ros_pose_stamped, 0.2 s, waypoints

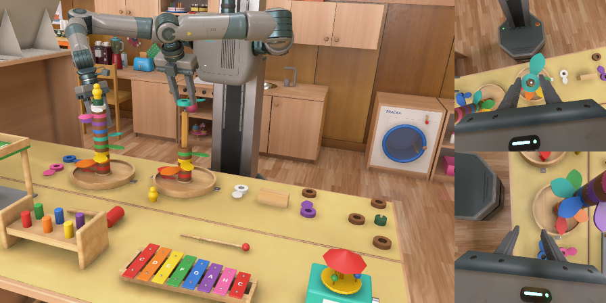R 562 -297 149, 2 28 -96, 100 -7 0, 59. L 590 89 314, -42 -1 -91, -4 100 1, 48. Base. Camera 1710 724 639, -86 -36 -37, -40 91 4
right_pose: {position: {x: 0.5621, y: -0.2971, z: 0.1488}, orientation: {x: -0.723, y: -0.676, z: -0.103, w: 0.097}}
right_gripper: {position: 0.0591}
left_pose: {position: {x: 0.5901, y: 0.0889, z: 0.3140}, orientation: {x: 0.021, y: -0.976, z: 0.002, w: 0.216}}
left_gripper: {position: 0.0485}
base: {forward: 0.0000, left: 0.0000, turn_left: 0.000}

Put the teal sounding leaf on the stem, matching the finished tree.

right_pose: {position: {x: 0.5995, y: -0.3658, z: 0.1087}, orientation: {x: -0.767, y: -0.634, z: -0.077, w: 0.062}}
left_pose: {position: {x: 0.5903, y: 0.0895, z: 0.3138}, orientation: {x: 0.021, y: -0.976, z: 0.002, w: 0.215}}
left_gripper: {position: 0.0386}
base: {forward: 0.0000, left: -0.0001, turn_left: 0.000}
